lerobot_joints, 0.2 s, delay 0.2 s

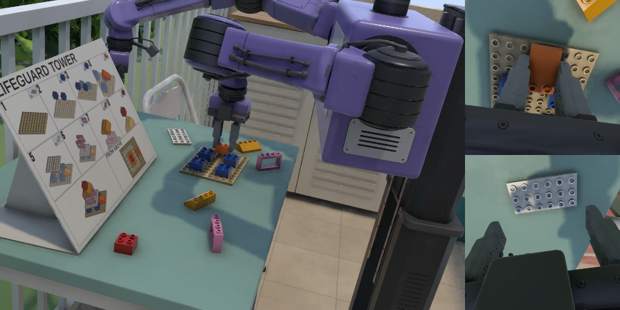R joints 104 29 46 55 -33 -81 22, 644 -307 78, 0 0 -100, 28 -96 0, 94. L joints 91 -17 73 81 -61 -86 -156, 326 -187 38, 0 0 -100, -99 15 0, 30. Torso joints 691. Base. Camera 233 955 515, 5 -91 -40, -98 -12 14
{"right_j1.pos": 104.1, "right_j2.pos": 28.6, "right_j3.pos": 45.8, "right_j4.pos": 55.1, "right_j5.pos": -33.0, "right_j6.pos": -81.4, "right_j7.pos": 22.2, "right_grip.pos": 100, "left_j1.pos": 90.9, "left_j2.pos": -17.1, "left_j3.pos": 72.7, "left_j4.pos": 81.1, "left_j5.pos": -61.1, "left_j6.pos": -86.5, "left_j7.pos": -156.1, "left_grip.pos": 32, "t1.pos": 690.6, "forward.pos": 0.0, "left.pos": 0.0, "turn_left.pos": 0.0}

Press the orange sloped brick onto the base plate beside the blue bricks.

{"right_j1.pos": 104.1, "right_j2.pos": 28.6, "right_j3.pos": 45.8, "right_j4.pos": 55.1, "right_j5.pos": -33.0, "right_j6.pos": -81.4, "right_j7.pos": 22.2, "right_grip.pos": 100, "left_j1.pos": 90.7, "left_j2.pos": -16.9, "left_j3.pos": 72.4, "left_j4.pos": 81.3, "left_j5.pos": -61.4, "left_j6.pos": -86.2, "left_j7.pos": -156.1, "left_grip.pos": 22, "t1.pos": 690.6, "forward.pos": 0.0, "left.pos": 0.0, "turn_left.pos": 0.0}
